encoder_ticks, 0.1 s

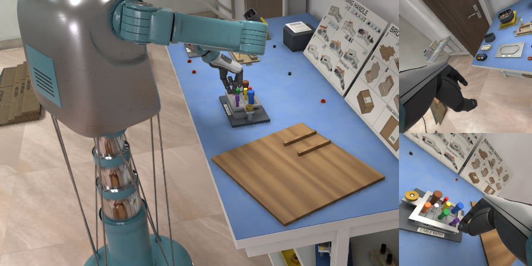R joints 76 33 -105 120 42 -106 140, 391 -182 109, -1 0 -100, 66 -76 0, 0, tips 15 39 125, 17 50 125, 6 44 69. L joints 71 101 -76 123 56 -62 64, 378 499 248, 0 0 -100, -87 -50 0, 26, tips 15 -18 124, 15 -75 125, 7 -43 74. Torso joints 424. Base. Camera -668 -1409 949, 51 69 -52, 77 -63 -8
2909,2424,858,3408,2522,844,3636,0,15,39,125,17,50,125,6,44,69,2861,3192,1186,3450,2690,1342,2773,26,15,-18,124,15,-75,125,7,-43,74,424,0,0,2048

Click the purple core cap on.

2917,2431,857,3379,2516,871,3611,0,15,44,123,18,47,124,6,44,69,2860,3192,1185,3450,2689,1343,2774,26,15,-18,124,15,-75,125,7,-43,74,425,0,0,2048
